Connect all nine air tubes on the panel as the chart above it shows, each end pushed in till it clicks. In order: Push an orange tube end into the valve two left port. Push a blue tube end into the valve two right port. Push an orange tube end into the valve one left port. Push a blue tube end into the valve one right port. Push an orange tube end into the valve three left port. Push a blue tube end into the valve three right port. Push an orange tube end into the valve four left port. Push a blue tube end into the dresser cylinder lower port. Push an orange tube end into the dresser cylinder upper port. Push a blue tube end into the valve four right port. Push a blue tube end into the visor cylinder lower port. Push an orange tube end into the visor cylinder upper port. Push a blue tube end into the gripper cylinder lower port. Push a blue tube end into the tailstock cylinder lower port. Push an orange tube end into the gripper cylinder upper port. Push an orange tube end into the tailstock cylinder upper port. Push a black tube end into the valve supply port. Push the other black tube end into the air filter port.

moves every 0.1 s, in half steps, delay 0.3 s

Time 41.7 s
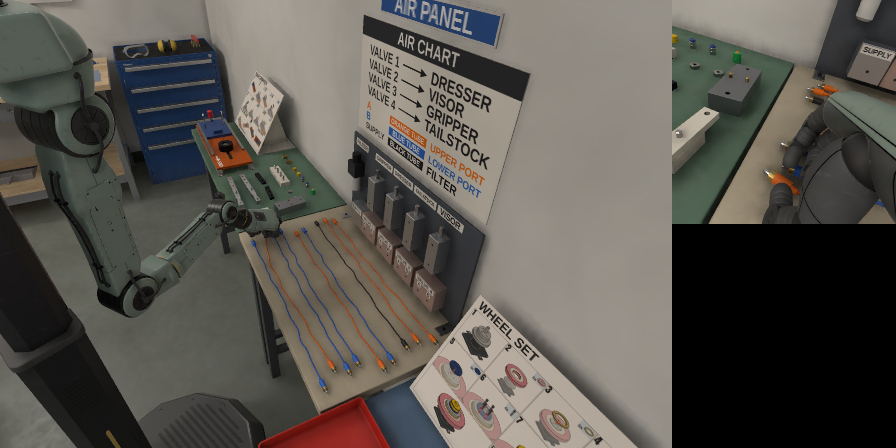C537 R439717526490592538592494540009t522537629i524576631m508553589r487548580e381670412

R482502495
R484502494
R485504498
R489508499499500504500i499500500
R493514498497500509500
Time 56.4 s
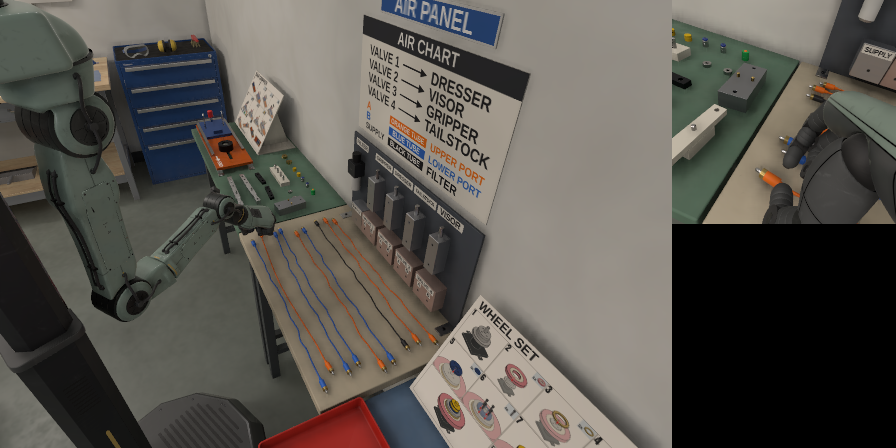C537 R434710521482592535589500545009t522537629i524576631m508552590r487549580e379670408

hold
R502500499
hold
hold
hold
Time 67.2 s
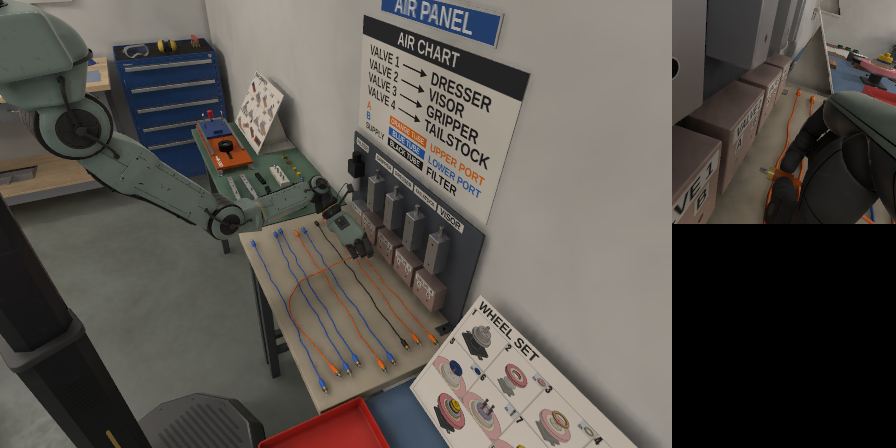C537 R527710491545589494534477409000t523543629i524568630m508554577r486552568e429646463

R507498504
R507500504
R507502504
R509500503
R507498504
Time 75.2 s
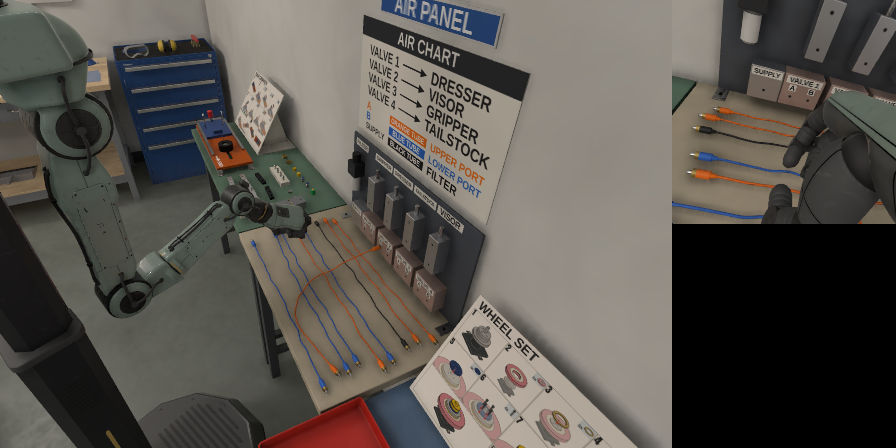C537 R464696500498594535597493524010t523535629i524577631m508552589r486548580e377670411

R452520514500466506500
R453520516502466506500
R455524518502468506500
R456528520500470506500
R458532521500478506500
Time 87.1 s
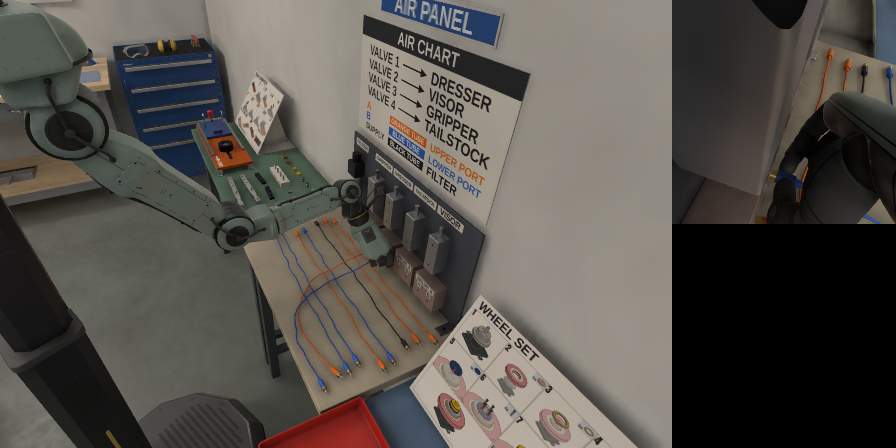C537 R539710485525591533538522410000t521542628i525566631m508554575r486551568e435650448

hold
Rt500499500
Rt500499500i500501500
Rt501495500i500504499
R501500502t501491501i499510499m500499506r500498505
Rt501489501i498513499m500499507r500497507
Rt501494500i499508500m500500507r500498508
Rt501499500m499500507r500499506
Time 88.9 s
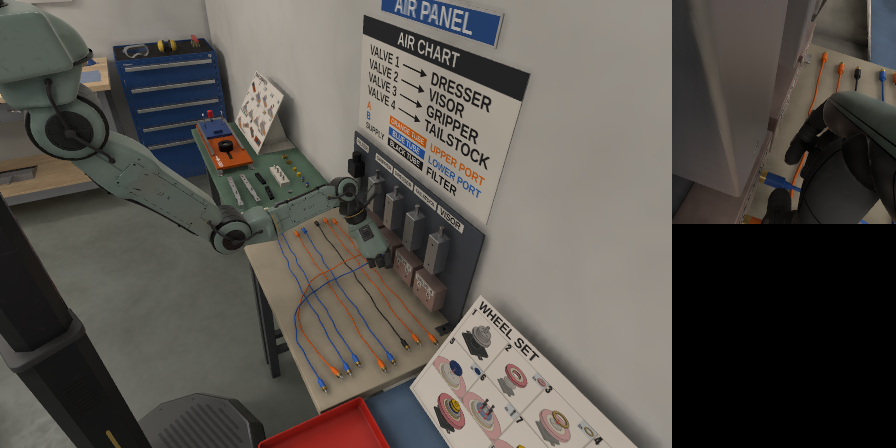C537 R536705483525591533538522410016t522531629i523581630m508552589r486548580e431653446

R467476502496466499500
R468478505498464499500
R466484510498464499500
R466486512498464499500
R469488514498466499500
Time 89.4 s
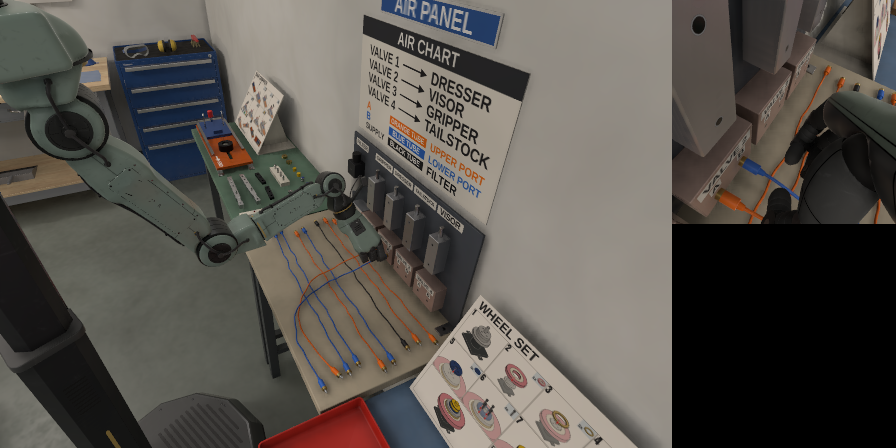C537 R526698482517592535559519421016t522531629i523581630m508552589r486548580e422659440

R471488515499466498500
R470490518499466498500
R468492518498466499500
R468494520498466499500
R469494522499466496500
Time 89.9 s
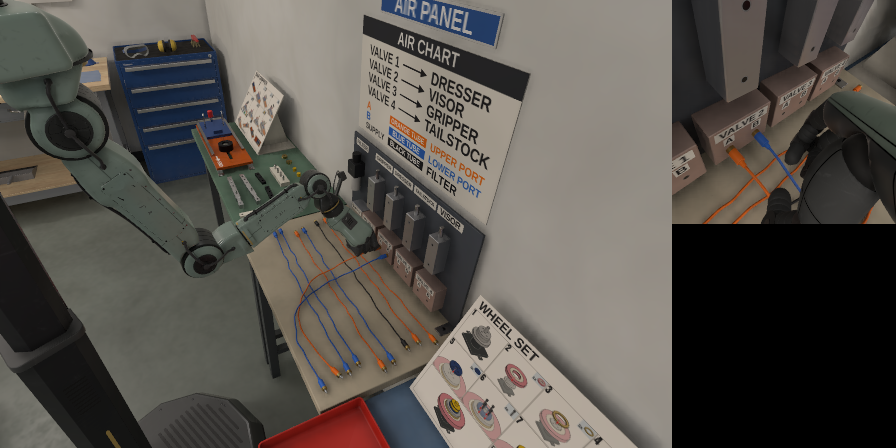C537 R518695486507593537580517442016t522531629i523581630m508552589r486548580e416663436

R471498521499466496500
R471498521499466498500
R473498521501466498500
R473500523501466498500
R472502525499466498500
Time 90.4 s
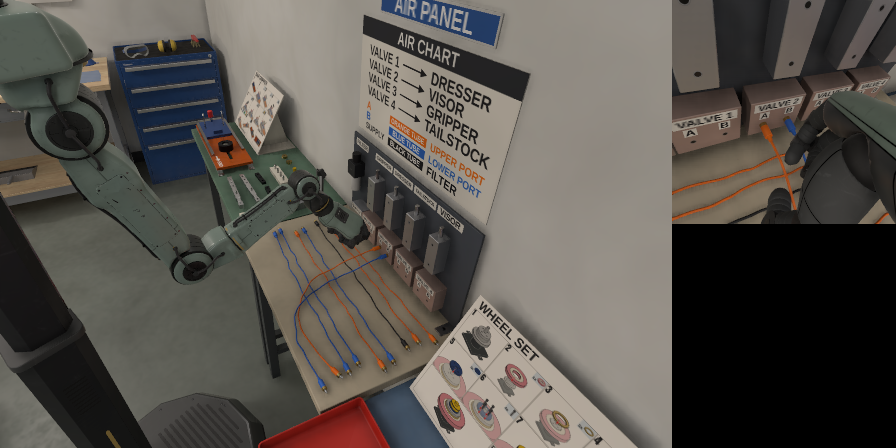C537 R508693492497594535596513474016t522531629i523581630m508552589r486548580e410665433

R473502527499466498500
R472504525501466498500
R472504525501466498500
R473506527501466498500
R473506527501464498500
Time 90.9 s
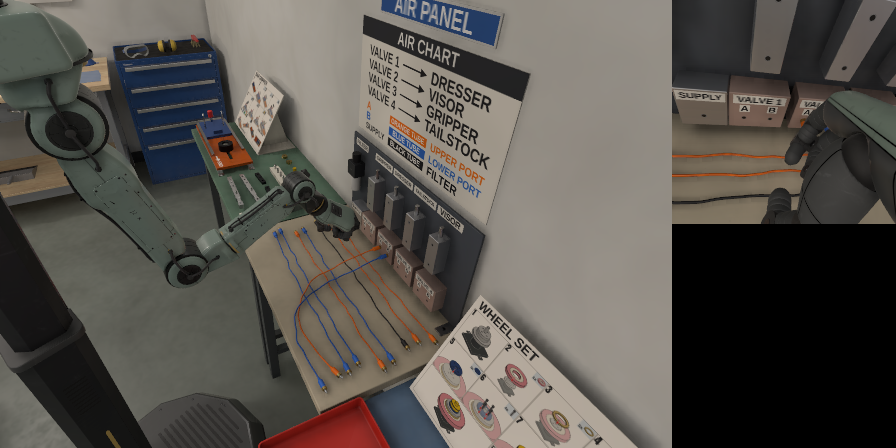C537 R500693499488594532599510507016t522531629i523581630m508552589r486548580e407666431

R473508527501464498500
R475508526501466498500
R475510526501468498500
R475510526503468497500
R475510526503466497500
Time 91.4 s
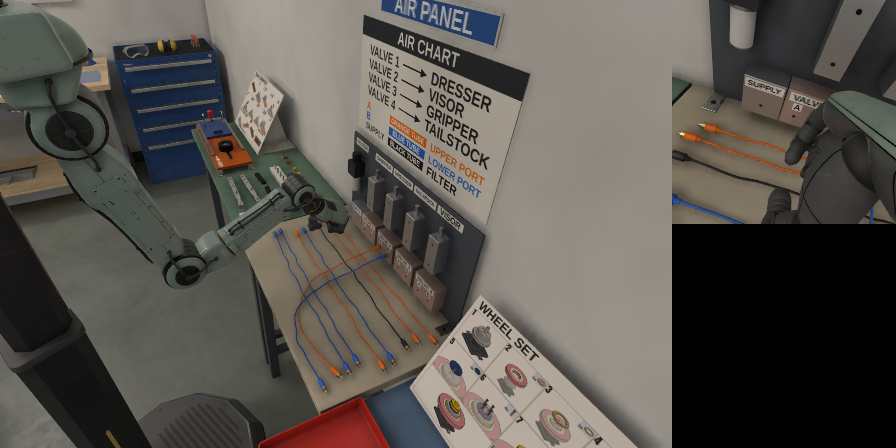C537 R493695505482594528593508536016t522531629i523581630m508552589r486548580e407666431

R475512526503466497500
R477514526503466497500
R475516526501466498500
R477516526501466498500
R477518526504466499500
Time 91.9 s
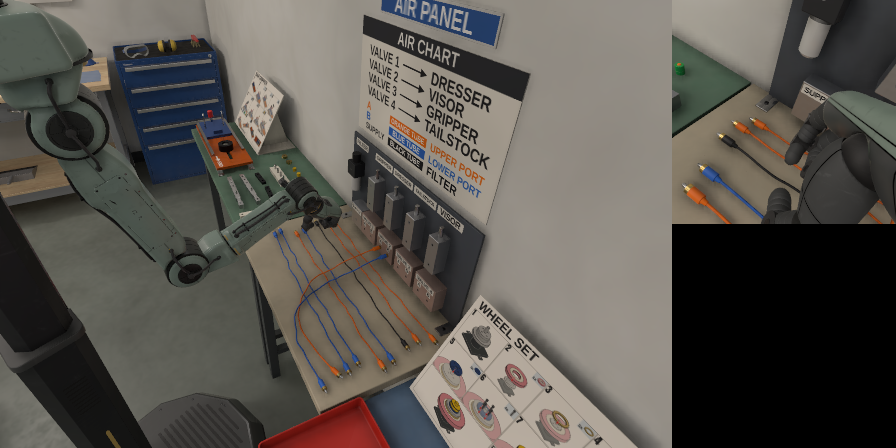C537 R485699513476595522574504567016t522531629i523581630m508552589r486548580e409665433

R476520524504468499500
R474524525502472499500
R473528523502482499500
R478528517502490499500
R483524512
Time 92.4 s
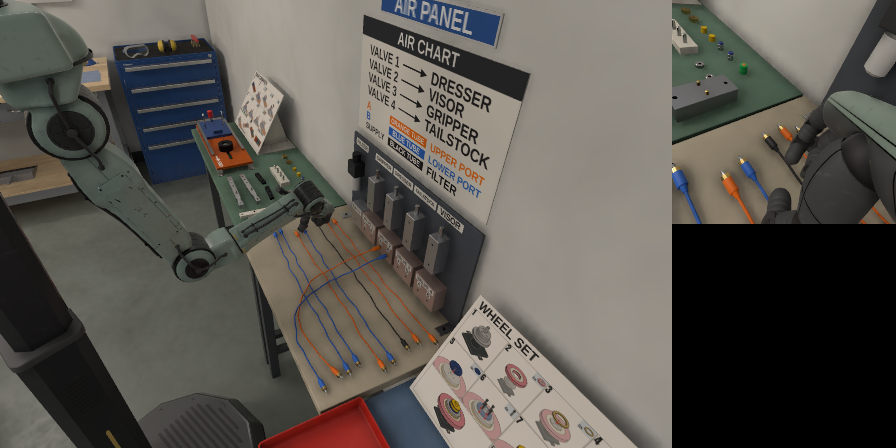C537 R478703520473595516552501586016t522531629i523581630m508552589r486548580e412664435

R489516505
hold
hold
R499500502
hold
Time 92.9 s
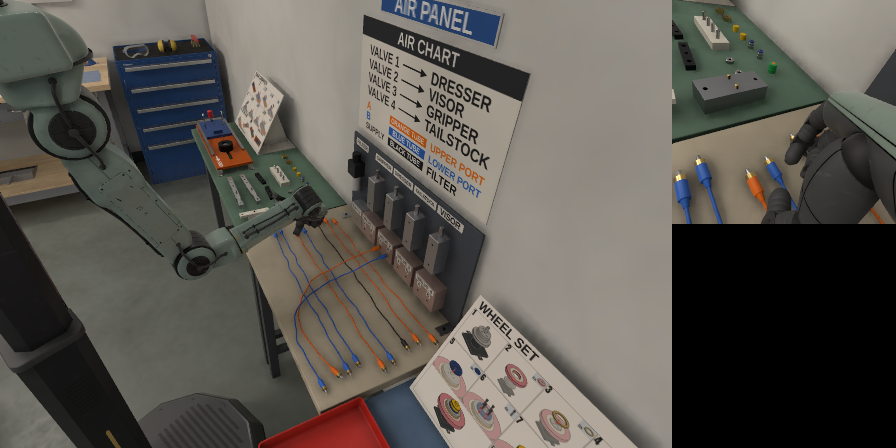C537 R473710524472595513543500590016t522531629i523581630m508552589r486548580e411664437

R494502502
R485510505503500497500
R477516507507500496500
R474520510510500497500
R478522509508500498500
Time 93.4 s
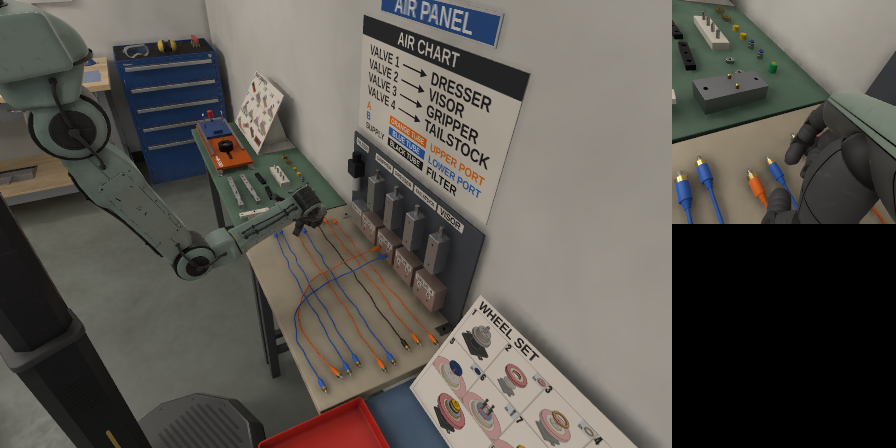C537 R472710524472595514543500590016t522531629i523581630m508552589r486548580e411664436

R489524503
R496522499502500499500
R496518499
R493512498
R491508497498500501500
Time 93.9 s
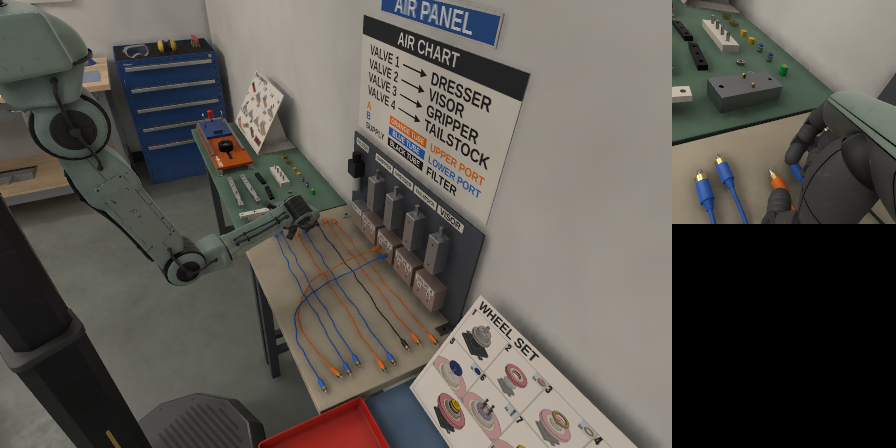C537 R467717526474595519543494590016t522531629i523581630m508552589r486548580e405666433

R491506497494500502500
R493508498491500505500
R496508499491500505500
R498504499494500502500
R501504498
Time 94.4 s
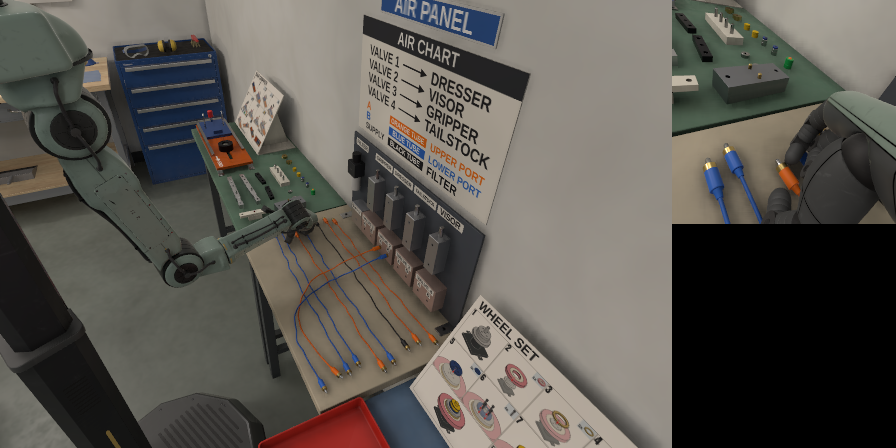C537 R465720526473595517543496590016t522531629i523581630m508552589r486548580e404666433

Ri499500501
hold
hold
hold
hold
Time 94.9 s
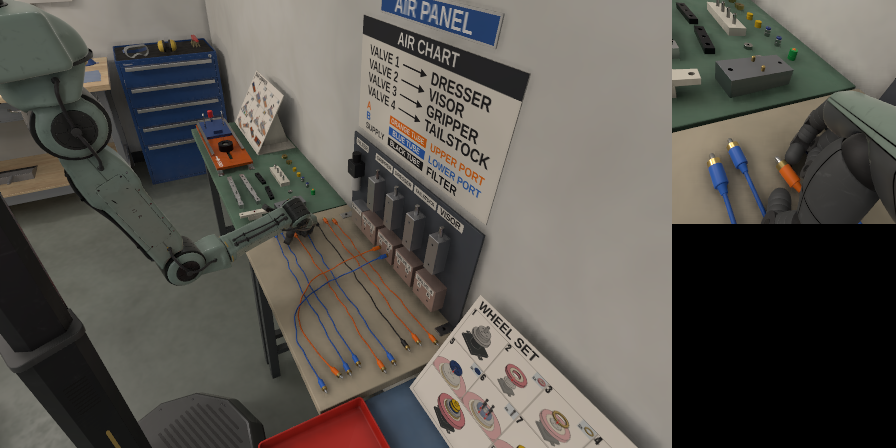C537 R465721525472595514543500590016t522531629i523581631m508552589r486548580e405666434

R498500501t500503500i501496500
Rt500505500i501494500
hold
hold
hold
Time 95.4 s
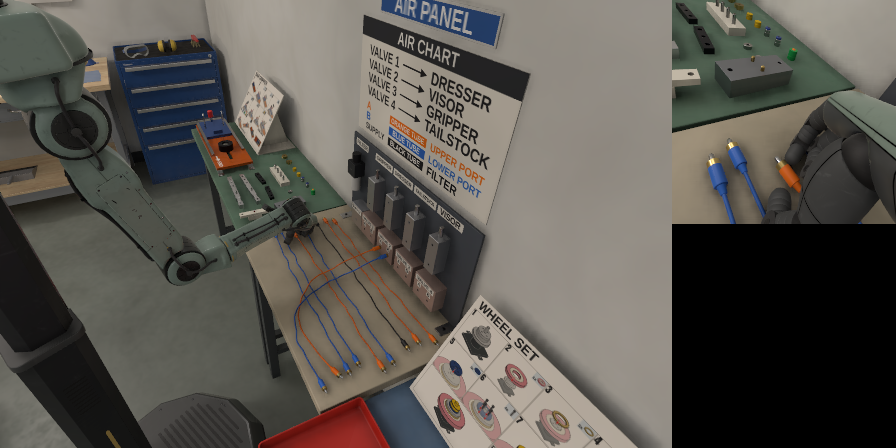C537 R465720525472595514543500590015t522532629i523580631m508552589r486548580e405666434

Rt500501500
Rt500498500i500498499
Rt500500499i500496498m500500498r500500498
Rt500501500i500500499m499500500r501500500
R500502500t500501500i500499500r501500500
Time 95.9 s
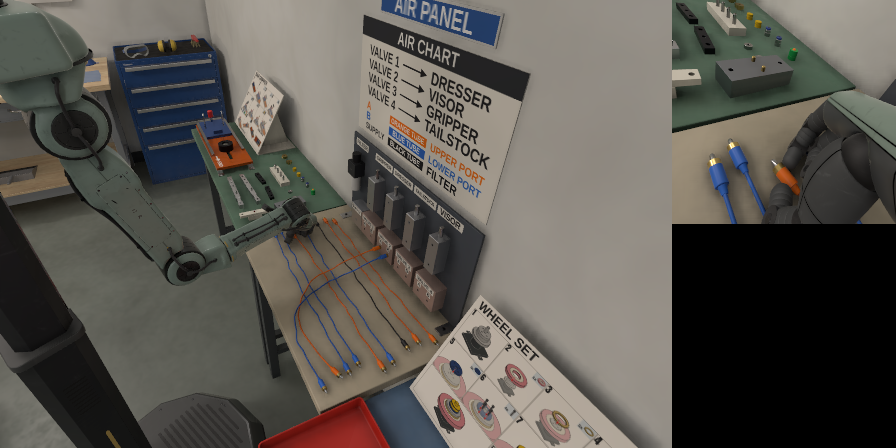C537 R464721525472595514543500590008t522537629i524576631m508552589r486548580e405666434

Rt500501500i500502501m500500501r500500501
Rt500501500
R502500499
hold
hold
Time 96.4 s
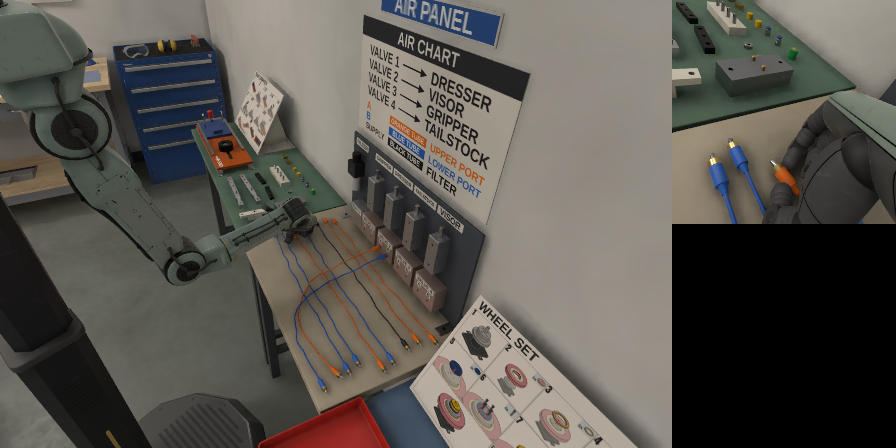C537 R464721525472595514543500590007t522537628i524574630m508552589r487548579e405666434

hold
hold
hold
Rt500502500i500497500
Rt500504500i500495500
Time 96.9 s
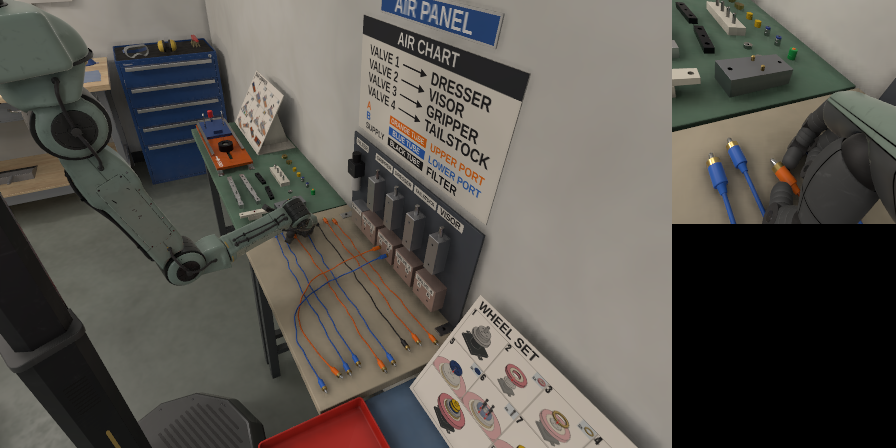C537 R465721525472595514543500590007t523538629i524575630m508552589r487548580e405666434

Ri500495500
Rt499500500i501495500
Rt500500499i500498499
Rt501503498i501497497m500500497r500500497
Rt501507497i501495497m500500496r500500496
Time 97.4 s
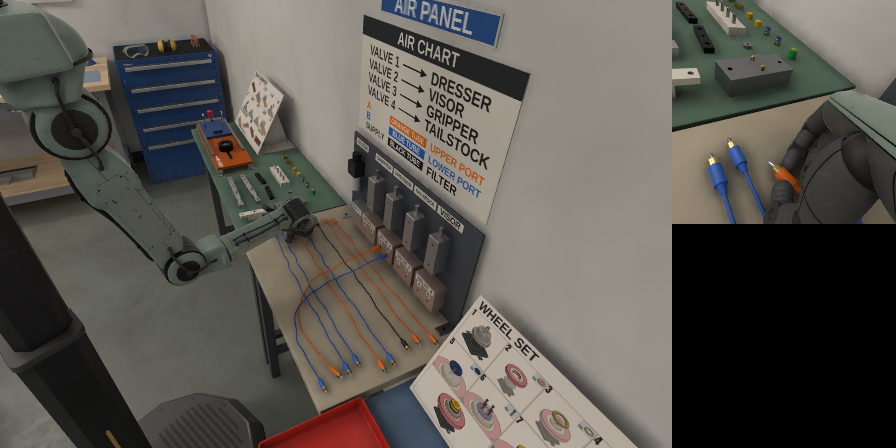C537 R465721525472595514543500590002t522540629i524571631m508552589r487548580e405666434

Rm500500496
R498500501t501506498i501495498m500500496r500500497
Rt501506498i501495498m500500496r500500497
Rm500500496r500500497
Rt501506498i500494498m500500496r500501497
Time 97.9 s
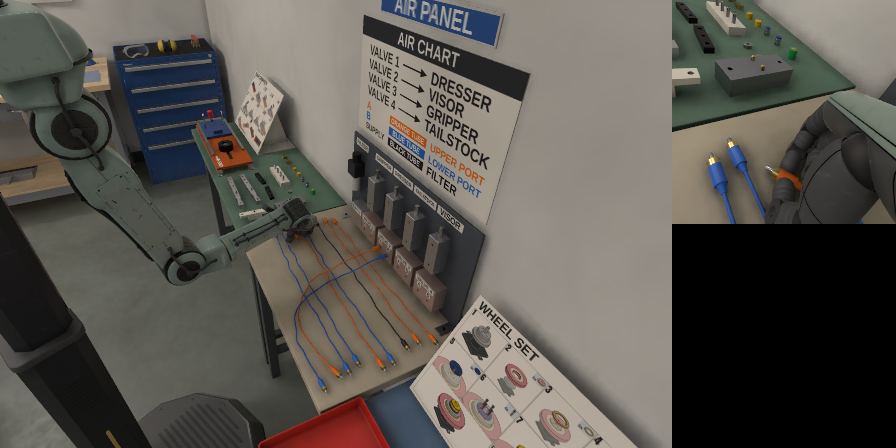C537 R465721525472595514543500590000t522542627i525569629m508552585r487548576e405666434

Rm500500496r500501497
Rm500500497r500501497
Rt501504499i501497499m500500499r500500499
R500500500t500501500i500500499m500500502r500499502
Rt500499500i500501500
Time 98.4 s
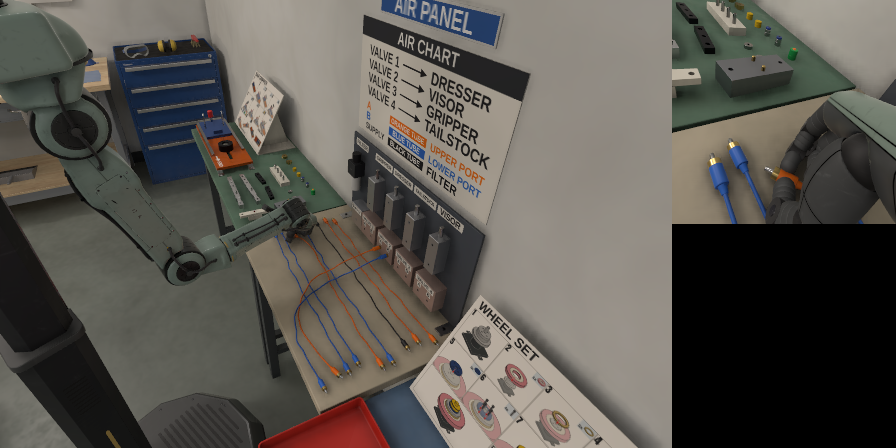C537 R464721525472595514543500590000t522543628i525568630m508552578r487549571e405666434

R502500499
Rt500499500i500501500
R504500499t500499500
R503500497t500497499i499502499
R503502497i499502499
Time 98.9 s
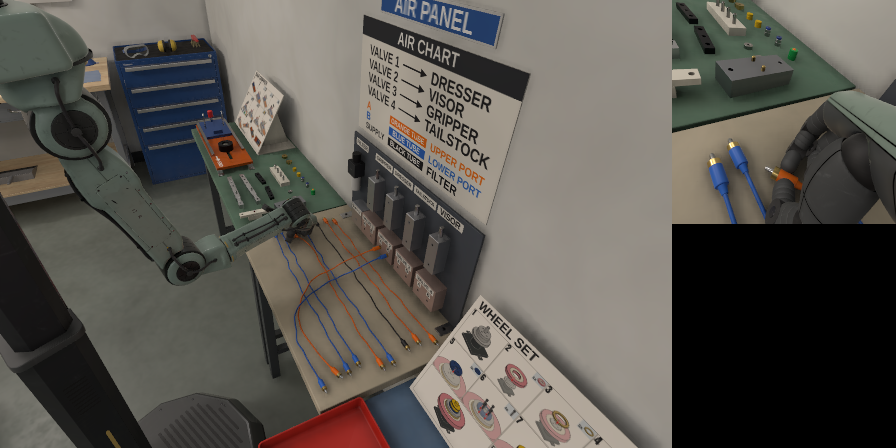C537 R465721525472595514543500590001t522541628i524570630m508552580r487549572e405666434

R504502499t500499500i500502500m500500501
Ri499502501m500500505r500500504
Rm500500507r500500506
Rt501500501m500500503
Rt500500501m500500503r500500503
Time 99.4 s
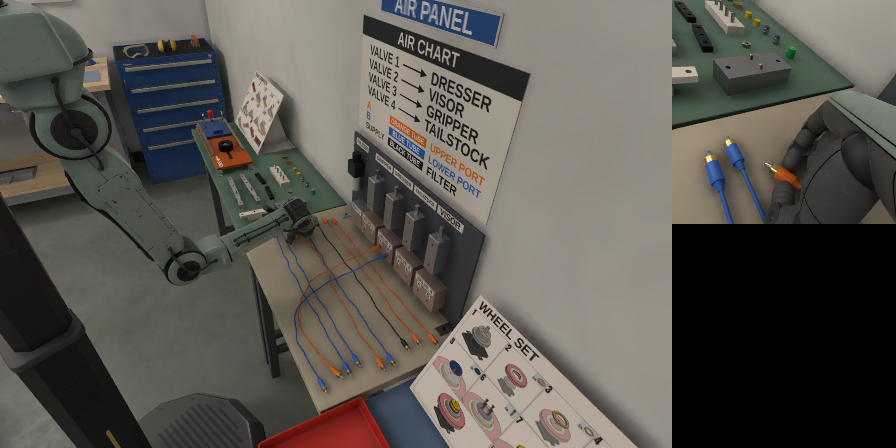C537 R465721525472595514543500590005t522539627i524572630m508552580r487549572e405666434

Rt500500501m500500503r500500502
hold
Rt500501500i500499500m500500503r500500501
Rt500505500i501495500
hold
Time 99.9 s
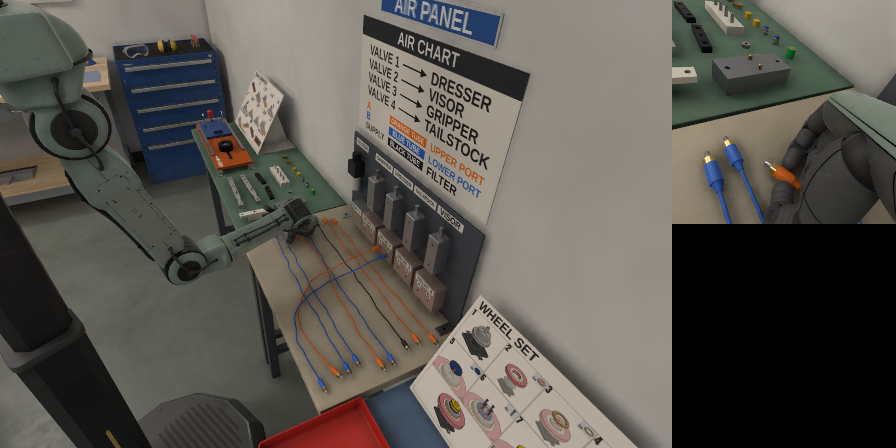C537 R466721525472595514543500590005t522539628i524574631m508552587r487548579e405666434

Ri501495500
Rt500500499i500498499m500501499
Rt501503498i501496497m500500497r500500497
Rt501506497i501494496m500499496r500500496
Rm500500496
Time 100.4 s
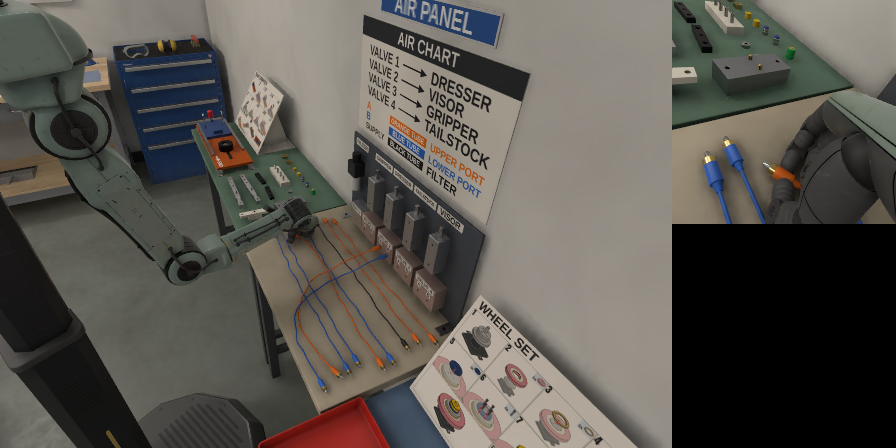C537 R466721525472595514543500590000t522542629i525570631m508552590r487548580e405666434

Rt501507497i501494497m500500496r500500497
Rm500500496r500500497
Rm500500496r500500497
Rm500500496r500501497
Ri501493497m500500496r500501497
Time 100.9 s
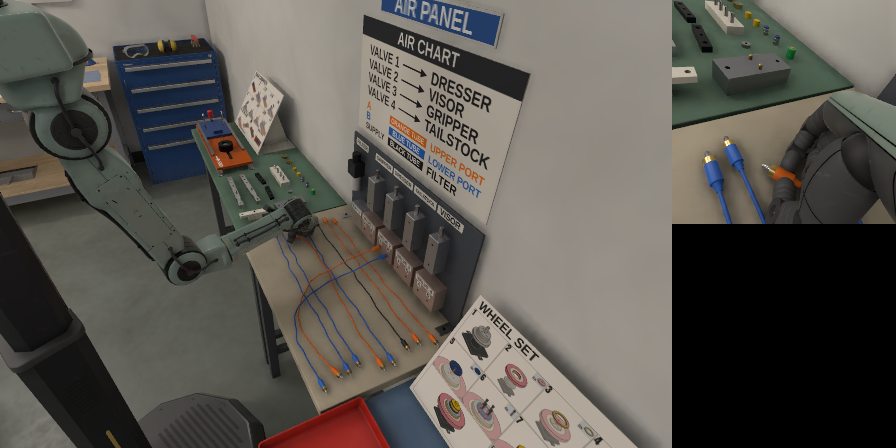C537 R466721525472595514543500590000t522543628i525569630m508552584r487548575e405666434

R500494500500504500500
R502486499500508500500m500501497r500501497
R502474499498512501500
R502466499499516502500
R502462499499520502500t502506498m500501499r500502499
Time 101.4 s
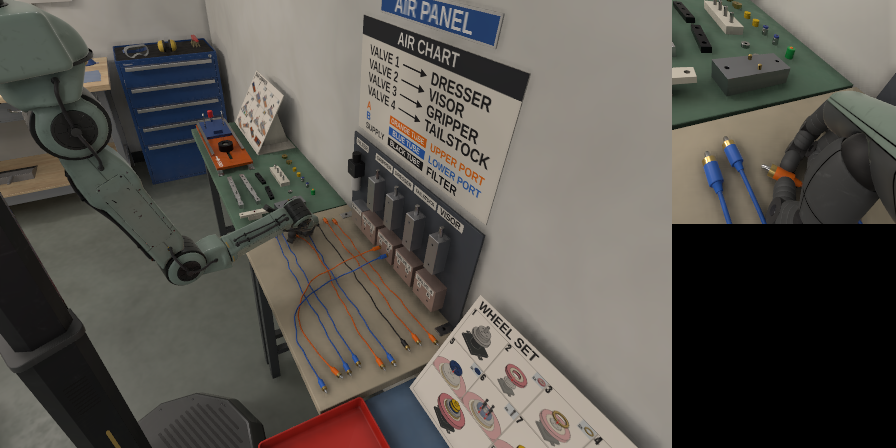C537 R466720525472595514544500590000t522543627i525569630m508552578r487549570e405666434

R504460499496524501500
R504460499496528501500
R503460497497532503500
R505460496497534503500
R506460498497534503500
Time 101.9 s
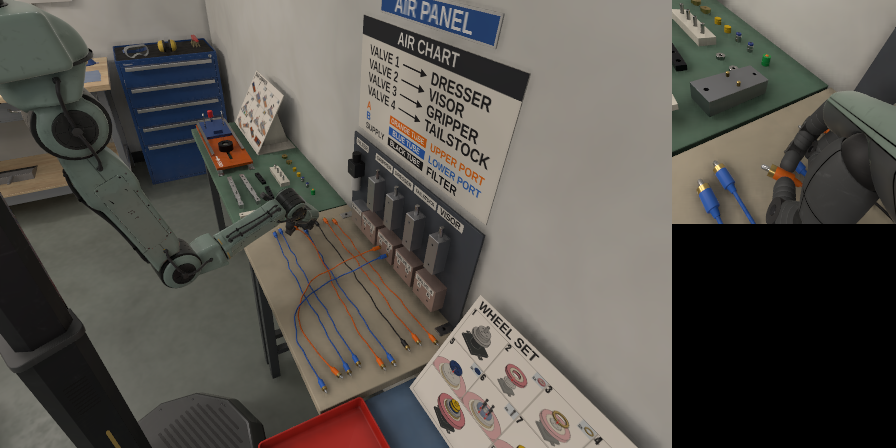C537 R467711525474595517559502581000t522543628i525569630m508554576r487552568e402667433

R505462496497534503500
R507462496497534503500
R507462496497534505500
R509462495499534504500
R509462495499534502500
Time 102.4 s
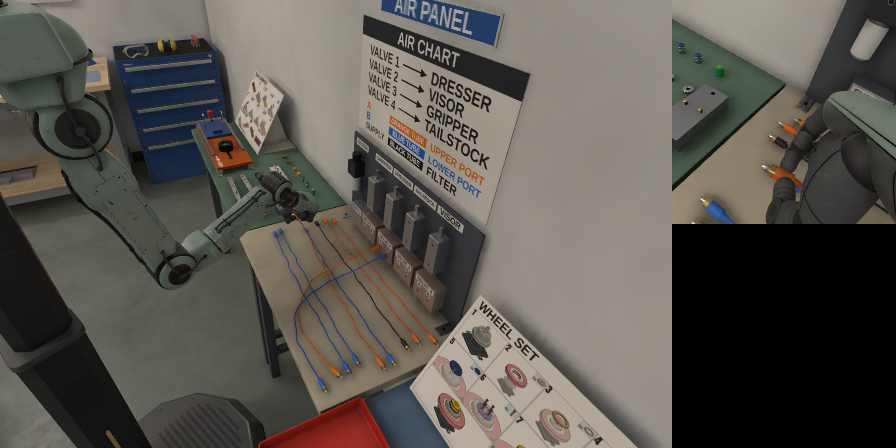C537 R468699524478595523584506554000t522543628i525569630m508554575r487552568e399668432

R511462495497534503500
R513464494497532505500
R515464493497532505500
R517466493497532505500
R517468493499532504500
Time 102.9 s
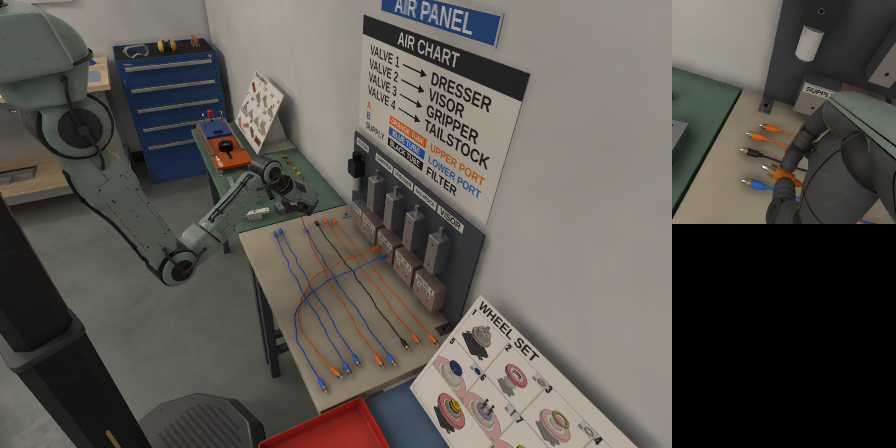C537 R471688522483594529597510524000t522543628i525569630m508554575r487552568e400667436

R520472490499532504500
R524474489499532502500
R526478488499532502500
R528484487499532504500
R529490487499532504500
